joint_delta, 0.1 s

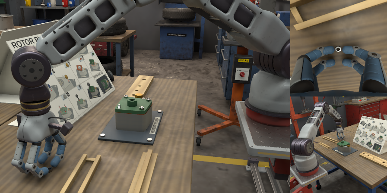R joints -33 55 70 0 55 -46, 894 381 2, 1 0 -100, 19 98 1, 17, tips 19 -17 131, 18 17 130, -18 16 130, -18 -17 130. Torso joints 344. Base. Camera 554 924 405, 16 -92 -34, -98 -18 1

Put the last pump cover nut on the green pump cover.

R501504499500496487490t500505500i500495500m500495500r500505500 B500500500
